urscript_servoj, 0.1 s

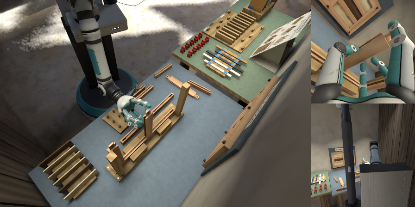R joints 6 52 104 149 68 -78, 792 39 199, 93 37 -3, 37 -93 -1, 45, tips 0 -32 147, 90 -29 145, 18 24 147, -18 24 147, -91 -30 145. Torso joints 649. Base. Camera 1134 -108 934, -46 27 -85, 44 90 5
servoj([0.1092, 0.9061, 1.8214, 2.6087, 1.1805, -1.3562])
rq_move(182)
set_thumb([0.000, -0.032, 0.147])
set_index([0.090, -0.029, 0.145])
set_middle([0.018, 0.024, 0.147])
set_ring([-0.018, 0.024, 0.147])
set_little([-0.091, -0.030, 0.145])
set_torso([0.649])
set_base([0.000, 0.000, 0.0000])

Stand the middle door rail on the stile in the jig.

servoj([0.1304, 0.8655, 1.8971, 2.5576, 1.2268, -1.3386])
rq_move(151)
set_thumb([0.000, -0.042, 0.147])
set_index([0.106, -0.034, 0.136])
set_middle([0.024, 0.033, 0.147])
set_ring([-0.025, 0.033, 0.147])
set_little([-0.104, -0.034, 0.137])
